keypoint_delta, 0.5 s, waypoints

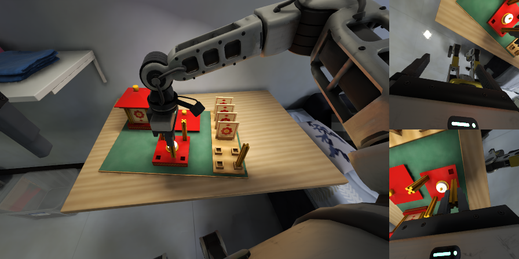R -72 328 277, 1 100 -1, -5 0 -100, 16. L -257 145 91, 0 100 0, 94 0 33, 110. Base. Head -19 46. Camera 1235, 0 72 70, 100 0 0

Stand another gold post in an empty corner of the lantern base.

R442512506498499486499499517 L500500500 B500500500
